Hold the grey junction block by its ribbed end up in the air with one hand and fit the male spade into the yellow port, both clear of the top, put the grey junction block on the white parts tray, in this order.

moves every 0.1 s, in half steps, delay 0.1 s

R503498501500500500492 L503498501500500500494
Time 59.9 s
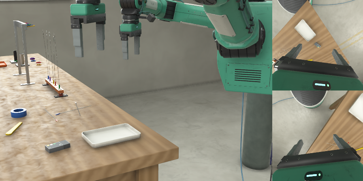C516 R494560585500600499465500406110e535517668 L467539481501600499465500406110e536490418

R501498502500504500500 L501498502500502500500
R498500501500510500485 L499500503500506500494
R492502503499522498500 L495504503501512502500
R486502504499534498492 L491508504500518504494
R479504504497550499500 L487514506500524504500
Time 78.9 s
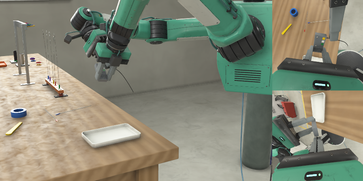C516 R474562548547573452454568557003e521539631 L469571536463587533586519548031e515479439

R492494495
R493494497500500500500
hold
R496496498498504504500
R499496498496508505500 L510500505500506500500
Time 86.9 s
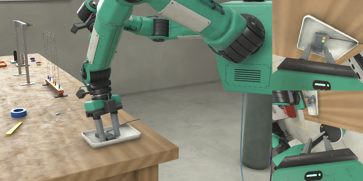C516 R475556571545574450455568558040e526539650 L478610498519596482572499569048e499489451

L503474501
L503452501500500500510
L503434501e529490467
L503424501500500500515e533496459
L503420501
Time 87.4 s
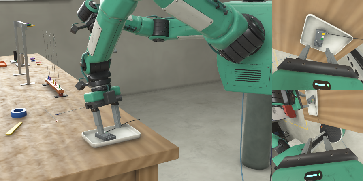C516 R475556571545574450455568558040e526539650 L478599498519597482572499569067e505487444

L503430501
L503444501
L503466501
L503484501
hold
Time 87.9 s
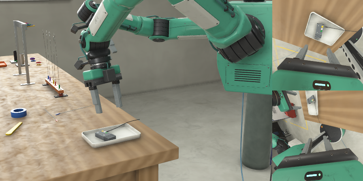C516 R475556571545574450455568558040e526539650 L478585498519597482572499569068e511483440

hold
hold
hold
hold
hold
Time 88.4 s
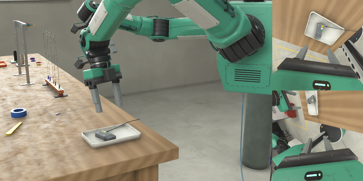C516 R475556571545574450455568558040e526539650 L478585498519596482572499569068e511483440

hold
hold
hold
hold
hold
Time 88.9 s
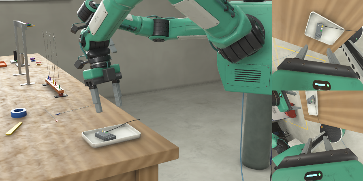C516 R475556571545574450455568558040e526539650 L478585498519596482572499569068e511483440

done
